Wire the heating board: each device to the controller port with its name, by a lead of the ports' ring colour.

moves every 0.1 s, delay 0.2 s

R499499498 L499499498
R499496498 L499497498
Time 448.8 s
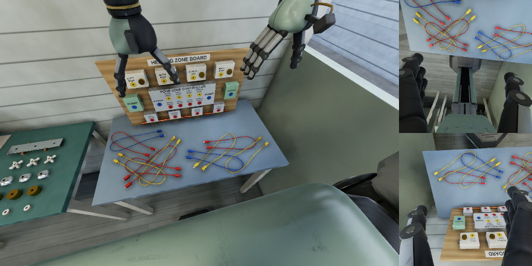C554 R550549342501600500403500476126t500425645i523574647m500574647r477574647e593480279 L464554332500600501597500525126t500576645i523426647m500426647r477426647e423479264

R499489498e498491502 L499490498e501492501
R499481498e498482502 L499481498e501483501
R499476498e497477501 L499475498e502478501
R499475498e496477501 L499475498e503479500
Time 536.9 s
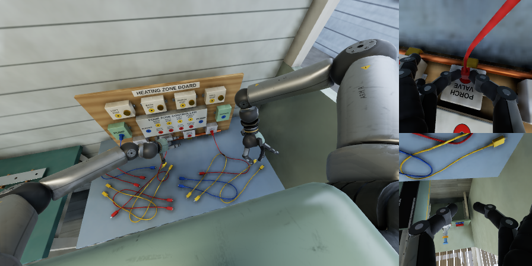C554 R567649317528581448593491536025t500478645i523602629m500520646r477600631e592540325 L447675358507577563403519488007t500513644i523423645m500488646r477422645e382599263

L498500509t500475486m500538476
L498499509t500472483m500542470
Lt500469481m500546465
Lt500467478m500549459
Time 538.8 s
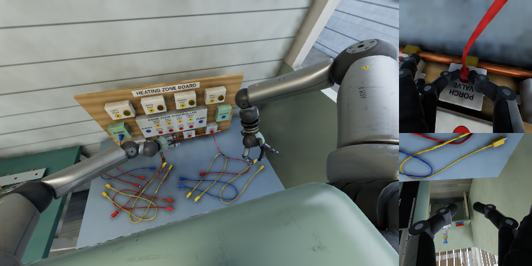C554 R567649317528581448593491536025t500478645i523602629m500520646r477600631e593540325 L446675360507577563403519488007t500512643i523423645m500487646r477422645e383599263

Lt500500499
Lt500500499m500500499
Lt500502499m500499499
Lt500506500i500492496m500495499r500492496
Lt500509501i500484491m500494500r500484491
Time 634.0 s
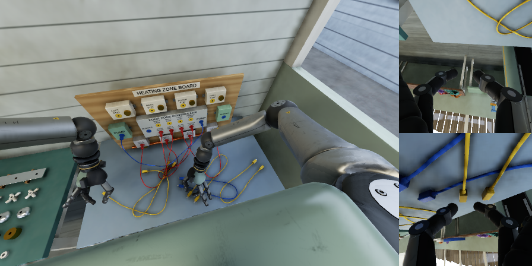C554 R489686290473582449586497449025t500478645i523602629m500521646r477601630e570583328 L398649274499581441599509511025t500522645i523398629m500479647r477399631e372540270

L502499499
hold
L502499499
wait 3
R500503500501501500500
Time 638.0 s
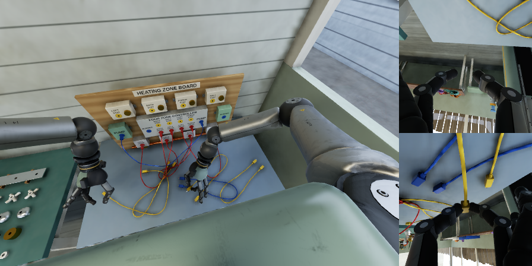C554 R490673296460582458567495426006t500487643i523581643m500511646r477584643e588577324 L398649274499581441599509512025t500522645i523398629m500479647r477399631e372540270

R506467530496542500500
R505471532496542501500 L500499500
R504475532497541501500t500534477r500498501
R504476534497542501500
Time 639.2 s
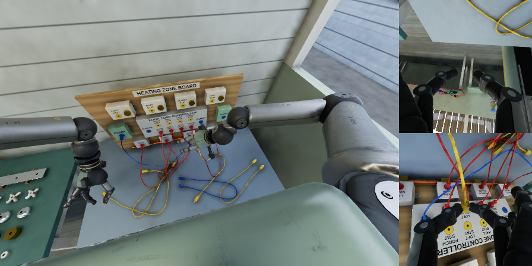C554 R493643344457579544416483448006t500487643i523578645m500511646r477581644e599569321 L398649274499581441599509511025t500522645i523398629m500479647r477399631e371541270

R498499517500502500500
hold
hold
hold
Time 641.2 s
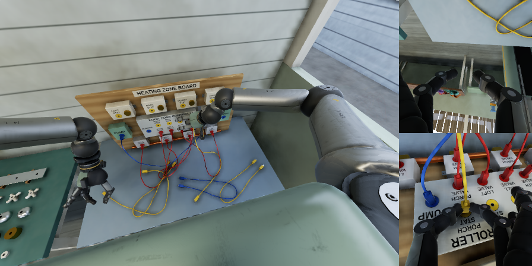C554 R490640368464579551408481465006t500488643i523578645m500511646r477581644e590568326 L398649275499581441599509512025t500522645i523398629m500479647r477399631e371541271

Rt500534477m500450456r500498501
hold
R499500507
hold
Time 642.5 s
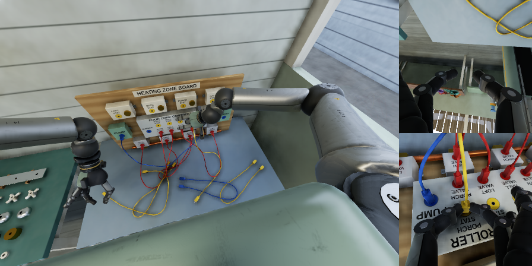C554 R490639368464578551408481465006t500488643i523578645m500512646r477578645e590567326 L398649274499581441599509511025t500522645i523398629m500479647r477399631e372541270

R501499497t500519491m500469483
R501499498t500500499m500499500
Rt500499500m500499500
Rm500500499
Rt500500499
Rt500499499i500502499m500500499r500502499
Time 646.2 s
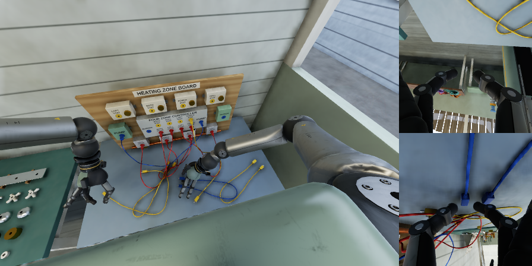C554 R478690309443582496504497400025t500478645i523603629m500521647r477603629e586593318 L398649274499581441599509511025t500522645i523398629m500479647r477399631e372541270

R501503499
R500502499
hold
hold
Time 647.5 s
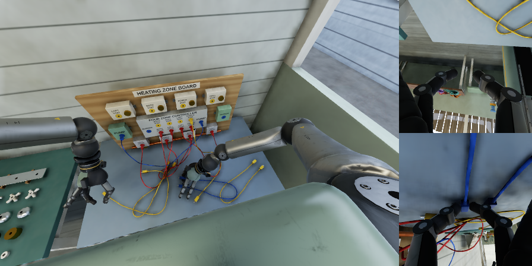C554 R478692309442582496503497400011t500484645i523603629m500513647r477603629e585594318 L398649274499581441599509511025t500522645i523398629m500479647r477399631e372541270

Rt500528483i500495504m500458470r500494505
Rt500537474i500494505m500450455r500494505
Rt500536475i500494505m500451456r500494505
Ri500494505m500450455r500494505
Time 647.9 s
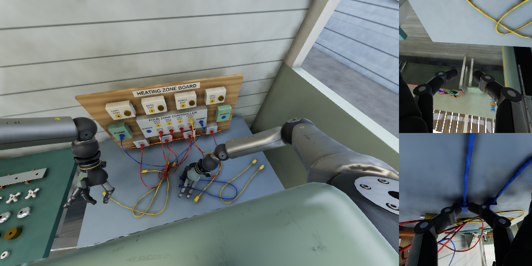C554 R478692309442582496503497400007t500486644i523598633m500511646r477598633e585594318 L398649274499581441599509511025t500522645i523398629m500479647r477399631e372541270

Ri500493505r500493505
Rt500534477i500493505r500493505
R501498499i500493504r500494504
R500491499i500494504r500494503
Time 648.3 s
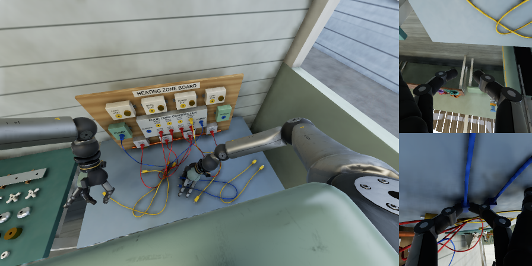C554 R478692309442582496503497400006t500487643i523591638m500511646r477591639e585594318 L398649274499581441599509511025t500522645i523398629m500479647r477399631e372541270

R499482501500501500500
R494467502498507500500i500495502r500496502
R488453504496513501500i500498501r500495503
R479449508494521502500e494487510
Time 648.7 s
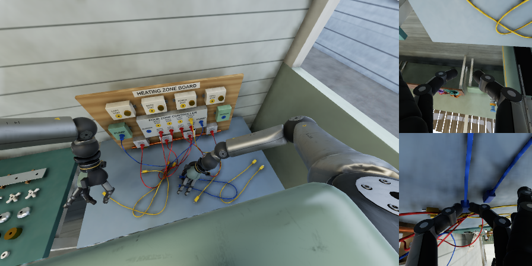C554 R477684309442582497499496400006t500487643i523585642m500511646r477584642e587591319 L398649274499581441599509511025t500522645i523398629m500479647r477399631e372541270

R472453512492527503500i500497501e484492511
R466458515491531505500e477498510
R463465517491532506500
R462472520492532507500i500497501
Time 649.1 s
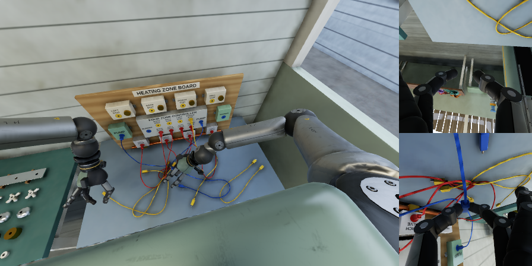C554 R465664315440579512462485409006t500487643i523581644m500511646r477580645e582587323 L398649274499581441599509511025t500522645i523398629m500479647r477399631e371541270

R461476523493533508500
R460480526494533509500
R461484529495531509500
R465489534496527508500
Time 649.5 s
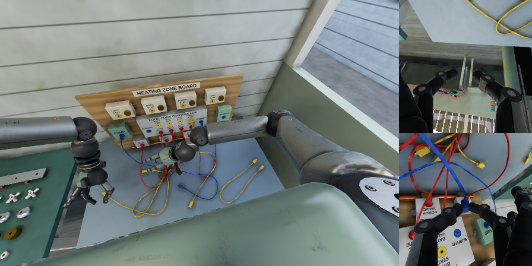C554 R450654325441575530430472434006t500487643i523578645m500511646r477580645e570591324 L398649274499581441599509511025t500522645i523398629m500479647r477399631e372541270

R470493537498521507500e465505497
R480497531499512504500e477497501
R491499521
R498499510
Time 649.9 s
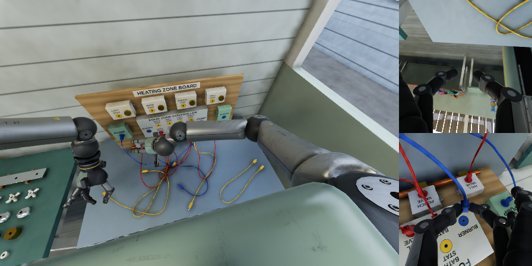C554 R435650340448571547415461464006t500487643i523578645m500511646r477580645e553596323 L398649274499581441599509511025t500522645i523398629m500479647r477399631e372541270

R501499503
hold
hold
R502498503
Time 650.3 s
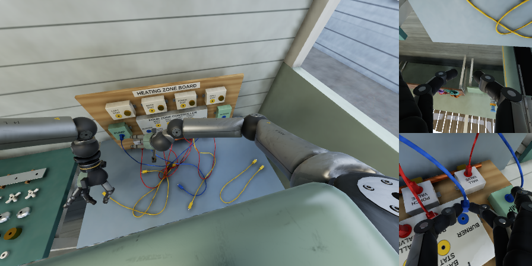C554 R433650344448571547415460465006t500487643i523578645m500511646r477580645e550595323 L398649274499581441599509511025t500522645i523398629m500479647r477399631e372541270

R502496508
R502495511500501500500
R501495511
R500495509
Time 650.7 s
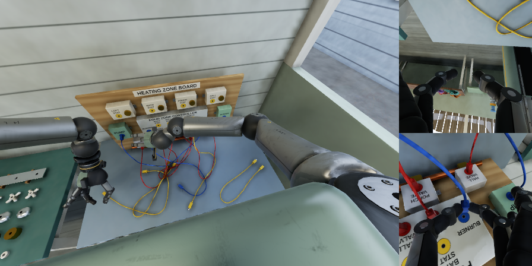C554 R434649347448571548415461466006t500487643i523578645m500511646r477580645e550594324 L398649274499581441599509512025t500522645i523398629m500479647r477399631e372541270

R500497507
R500498506
R500498505
R500499504
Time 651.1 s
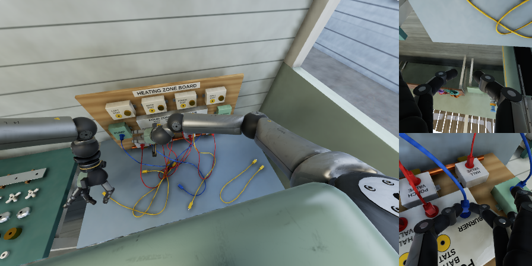C554 R433648351448571548415461466006t500487643i523578645m500511646r477580645e549593324 L398649274499581441599509511025t500522645i523398629m500479647r477399631e372541270

R500499505
R500499506
R499499508
R498500509
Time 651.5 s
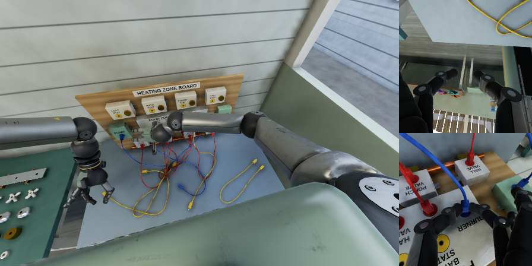C554 R433648353448571547415461466006t500487643i523578645m500511646r477580645e549592325 L398649274499581441599509511025t500522645i523398629m500479647r477399631e372541270

R498500510
R499500510
hold
hold
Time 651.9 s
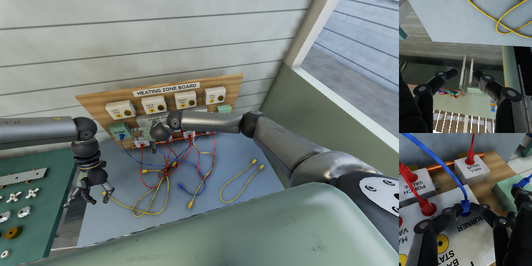C554 R432648355448571547415461466006t500488643i523578645m500512646r477580645e547592326 L398649275499581441599509512025t500522645i523398629m500479647r477399631e371541271

hold
R499500510
R498500512
R498501510
R498501510
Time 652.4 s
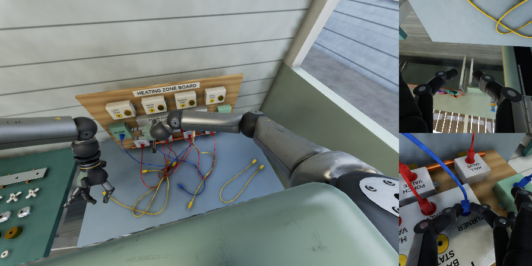C554 R431648356448571547415461466006t500488643i523578645m500512646r477580645e548592326 L398649275499581441599509512025t500522645i523398629m500479647r477399631e372541271

R498501511500501500500
hold
hold
R500500506
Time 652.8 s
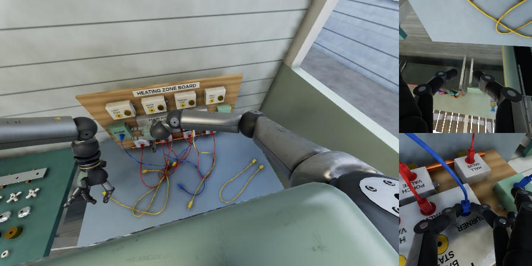C554 R431648356448572547415461466006t500488642i523578645m500512646r477580645e547592326 L398649275499581441599509512025t500522645i523398629m500479647r477399631e371541272

R501499502
R502499499
R503499497
R503499496
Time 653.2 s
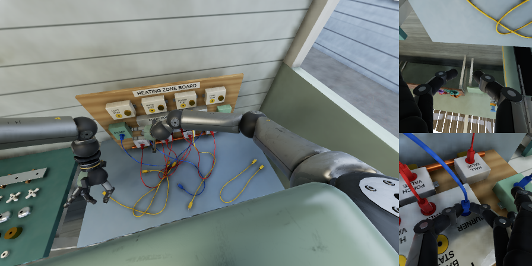C554 R432648355448572547415461466006t500488642i523578645m500512646r477580645e548592325 L398649275499581441599509511025t500522645i523398629m500479647r477399631e372541271

hold
hold
R502499498t500519491m500469482
Rt500501500m500499500
Rt500499500m500500501
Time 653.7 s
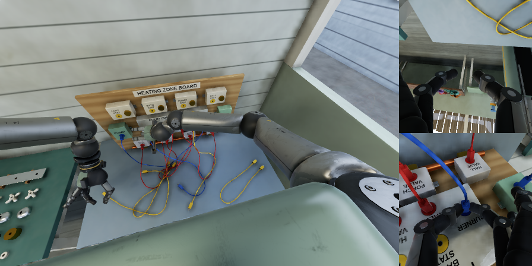C554 R432648354448571548414460466006t500488642i523578645m500512646r477580645e549593324 L398649274499581441599509511025t500522645i523398629m500479647r477399631e372541270

Rm500499500
Rt500500499m500499499
Rt500499499
Rt500495500i500502499m500503499r500501499
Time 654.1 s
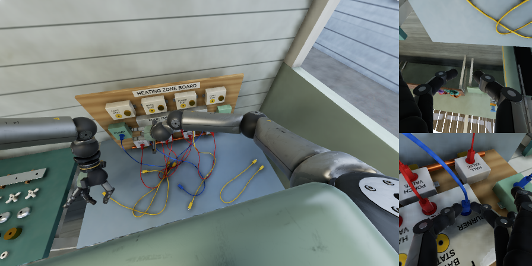C554 R432648354448571547414461466012t500486643i523578645m500515647r477580645e548593324 L398649274499581441599509511025t500522645i523398629m500479647r477399631e372541270

Rt500491501i500512494m500506499r500512493
Rt500492502i500517491m500507499r500514492
R502498498t500495502i500516490m500504500r500513491
R504494493t500499501i500511492r500509493
R507489484i500507494e504499501
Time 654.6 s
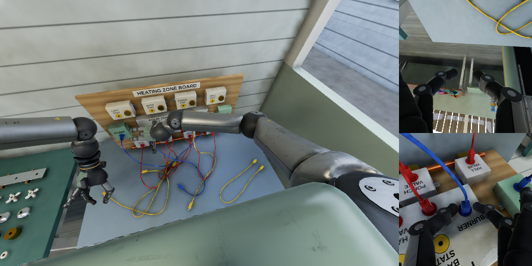C554 R432648354448571547414461466025t500478644i523595636m500521646r477594637e549593324 L398649274499581441599509511025t500522645i523398629m500479647r477399631e372541270

R515486468500497499500i500508493m500499500r500506495e509500500
R524486454501494497500e514503499
R533494445502489494500i500504496r500505496
R538505444503485491500i500504496
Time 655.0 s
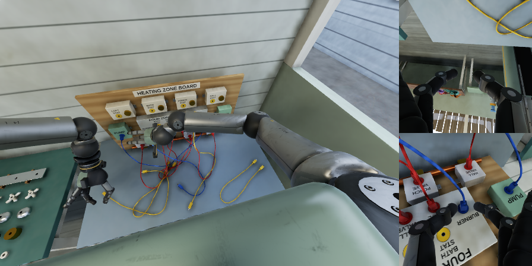C554 R437644344448572546415462464025t500478645i523599632m500521646r477594636e551593324 L398649274499581441599509511025t500522645i523398629m500479647r477399631e372541270

R541516445504482489500r500504497
R541524450505480489500i500504496r500504497
R540533454505480490500r500504497e533502494
R539539458506481491500r500504496e535501493
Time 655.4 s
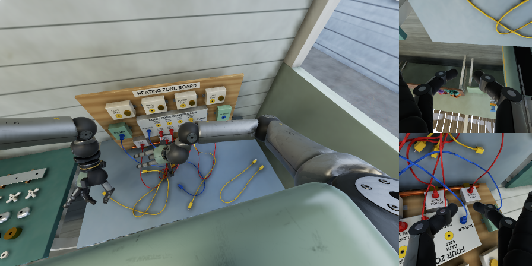C554 R453647321447576538422475443025t500478645i523599632m500520646r477598634e560596323 L398649274499581441599509512025t500522645i523398629m500479647r477399631e372541270

R537545462507481491500e534501492
R533550466506483492500e528501492
R526553473505487495500e517501494
R519551482504491497500e505504496
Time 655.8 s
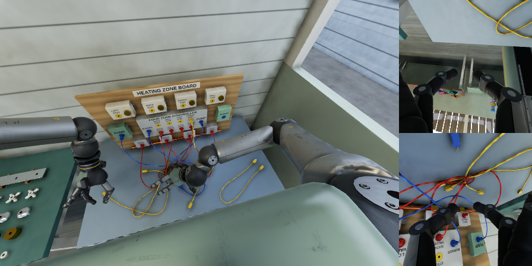C554 R470668301450581529441493419025t500478645i523599632m500520646r477602630e577597319 L398649274499581441599509512025t500522645i523398629m500479647r477399631e372541270

R512540491503495499500
R505526496501498500500
R501511499
R500503499
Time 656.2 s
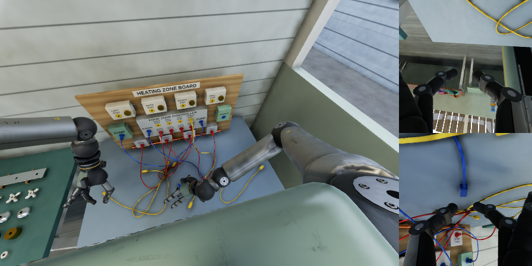C554 R476686296450582528449498414025t500478645i523599632m500520646r477602629e578599317 L398649274499581441599509511025t500522645i523398629m500479647r477399631e372541270

hold
hold
R501502499
R501505500500499500500
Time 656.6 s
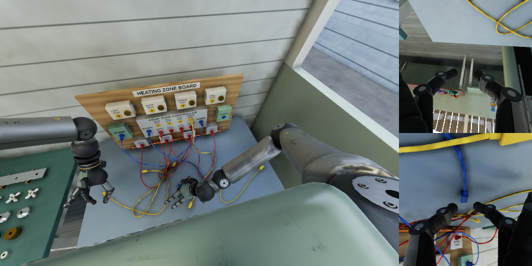C554 R476687296450582528448497414025t500478645i523599632m500520646r477602629e578600317 L398649274499581441599509511025t500522645i523398629m500479647r477399631e372541270

R501507499
R501506499
R501505499
R501504499
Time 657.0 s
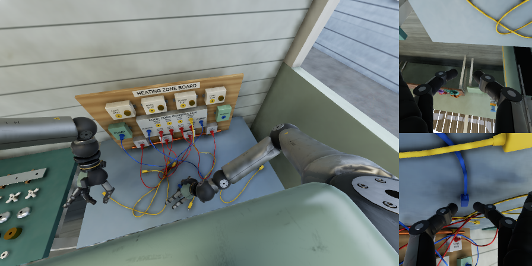C554 R476689296449582527449497414025t500478645i523599632m500520646r477602629e577600317 L398649274499581441599509511025t500522645i523398629m500479647r477399631e372541270

R501503499
R501502500
hold
R500500499
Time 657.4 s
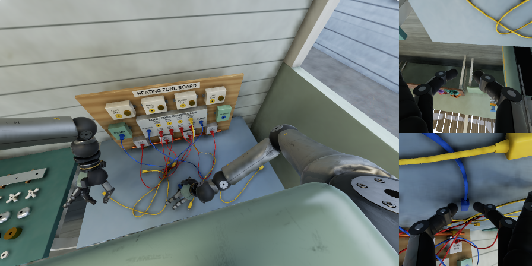C554 R476691296449582527449497414025t500478645i523599632m500520646r477602629e577601316 L398649274499581441599509511025t500522645i523398629m500479647r477399631e372541270

Rt500501500i500504497m500499500
Rt500504500m500496500
Rm500496500
Rt500504500m500496500
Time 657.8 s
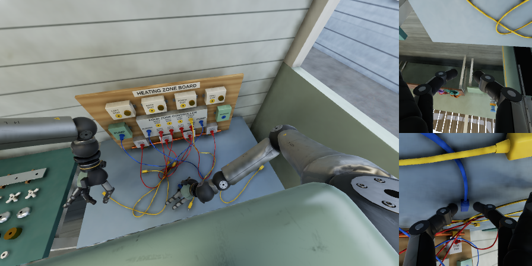C554 R476691296449582527449497414024t500478645i523601631m500520646r477602629e577601316 L398649274499581441599509511025t500522645i523398629m500479647r477399631e372541270

Rt500504500m500496500
Rt500504500m500496500
Rt500504500m500496500
Rt500504500m500495500
Rt500506498i500499501m500489496r500499501
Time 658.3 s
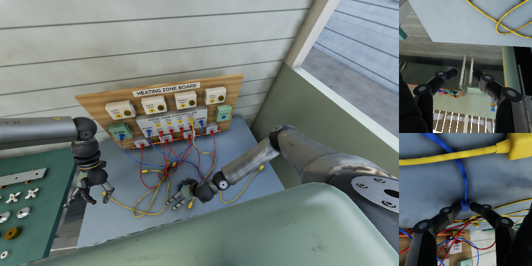C554 R476691296449582527449497414012t500484645i523603629m500514647r477602629e577601316 L398649274499581441599509511025t500522645i523398629m500479647r477399631e372541270

Rt500521489i500496503m500468481r500496503
Rt500533478i500494505m500453461r500494505
Rt500536475i500494505m500451457r500494505
Rt500536475i500494505m500451457r500494505
Rt500535476i500494505r500493505
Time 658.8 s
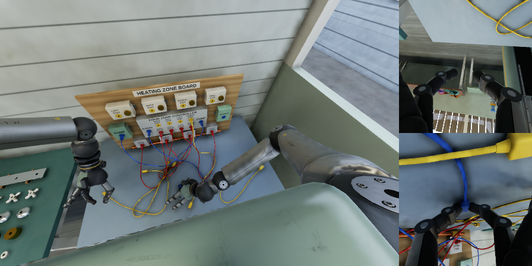C554 R476691296449582527449497414007t500487644i523599632m500511646r477599632e577601316 L398649274499581441599509511025t500522645i523398629m500479647r477399631e372541270

Rt500534477i500493505m500450457r500493504
Ri500493504r500493504
Ri500496503r500493504
R500499499i500495503r500494504
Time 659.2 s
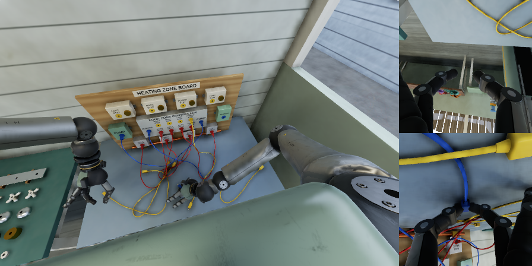C554 R476691296449582527449497414006t500488643i523591639m500512645r477590638e577601316 L398649274499581441599509511025t500522645i523398629m500479647r477399631e372541270

R494496498i500495503r500494503
R484492496i500498501r500494503
R468484494i500498501r500494503
R454476493e467511499
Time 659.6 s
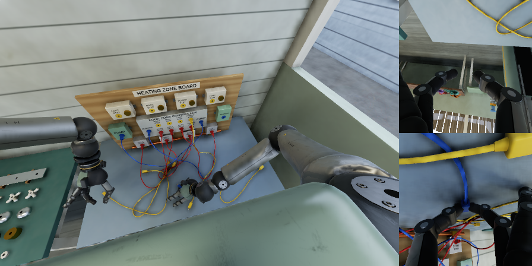C554 R474690296449582527449497414006t500487643i523585642m500512645r477582643e574602316 L398649274499581441599509511025t500522645i523398629m500479647r477399631e371541270

R447468494i500498501
R447460498
R464453510i500498501
R486447521
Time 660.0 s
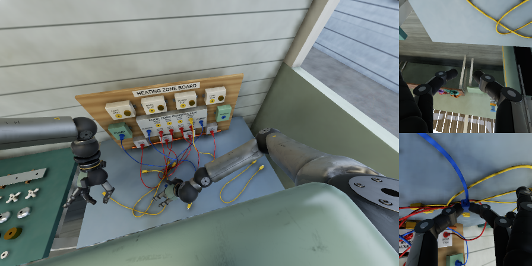C554 R456681294449582527449497414006t500487643i523584643m500512645r477578645e563607315 L398649274499581441599509511025t500522645i523398629m500479647r477399631e372541270

R517454532e511498502
R540465538i500498501
R553473540
R559479538
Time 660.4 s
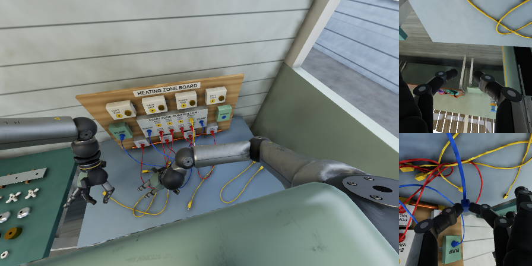C554 R449661302449582527449497414006t500488643i523583643m500512645r477578645e559611312 L398649274499581441599509511025t500522645i523398629m500479647r477399631e372541271

R560484536500502500500
R560486535499505501500
R560489535499509501500
R559491534498512502500
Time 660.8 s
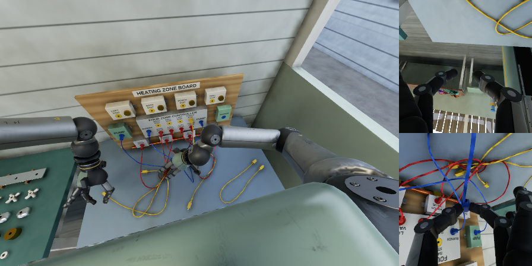C554 R476651321449581528447496415006t500488643i523581644m500512645r477578645e590599312 L398649274499581441599509512025t500522645i523398629m500479647r477399631e371541270

R560493536498514503500e556470476
R558494535498514503500
R558495536498516503500
R556497536498517504500
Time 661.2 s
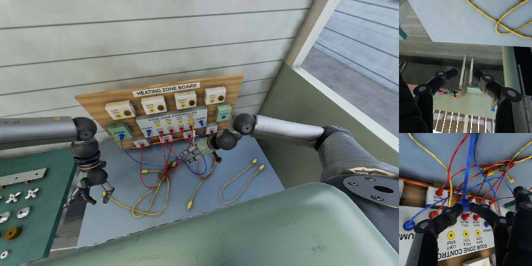C554 R498647335452581534435492425006t500488643i523581644m500512645r477578645e608590305 L398649274499581441599509512025t500522645i523398629m500479647r477399631e371541270

R555498538498518504500
R553500539498518504500
R547502541499518504500
R537504540500516504500
